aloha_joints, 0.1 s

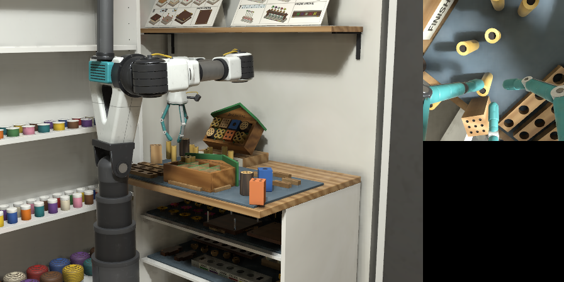R joints 95 -2 -92 84 -89 82 67, 411 230 960, 3 10 -99, -94 -34 -6, 32, tips 0 -22 200, 19 11 200, -20 11 200. Torso joints 358. Base. Camera -899 -1743 1370, 59 79 -18, 80 -60 0
[1.653, -0.042, -1.610, 1.475, -1.546, 1.436, 1.166, 0.18, 0.000, -0.022, 0.200, 0.019, 0.011, 0.200, -0.020, 0.011, 0.200, 0.358, 0.000, 0.000, 0.000]

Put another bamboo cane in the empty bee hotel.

[1.633, -0.194, -1.598, 1.223, -1.553, 1.405, 1.066, 0.18, 0.000, -0.022, 0.200, 0.019, 0.011, 0.200, -0.019, 0.011, 0.200, 0.358, 0.000, 0.000, 0.000]
